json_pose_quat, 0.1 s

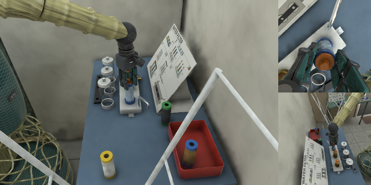R 734 64 145, 0 1 -100, -71 -70 -1, 37. Camera 870 -713 721, -9 77 -63, 100 9 -3
{"arm": {"position": [0.734, 0.064, 0.145], "rotation": [0.004, -0.923, 0.385, 0.002], "gripper": 0.037}}

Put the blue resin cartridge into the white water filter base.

{"arm": {"position": [0.734, 0.063, 0.140], "rotation": [0.003, -0.923, 0.385, 0.005], "gripper": 0.027}}
